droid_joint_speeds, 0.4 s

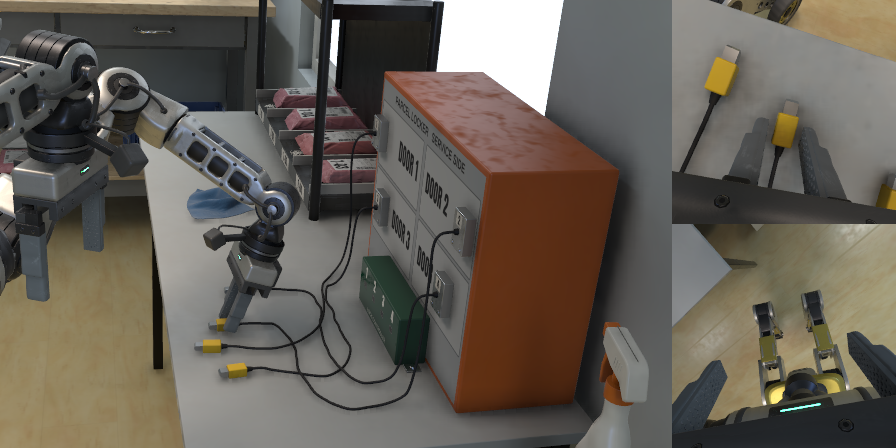R joints 148 15 -94 88 146 -102 77, 279 -9 330, 0 0 -100, 0 -100 0, 110. L joints -17 120 -10 98 -51 78 28, 306 455 19, -30 -17 -94, -50 87 0, 29. Torso joints 241. Base. Camera 720 -813 782, -18 90 -40, 97 22 7

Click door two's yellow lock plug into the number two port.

[0.00, 0.00, 0.00, 0.00, 0.00, 0.00, 0.00, 0.00, 0.01, 0.00, -0.01, 0.01, -0.01, -0.01, 0.00, 0.74, 0.000, 0.000, 0.000, 0.000]
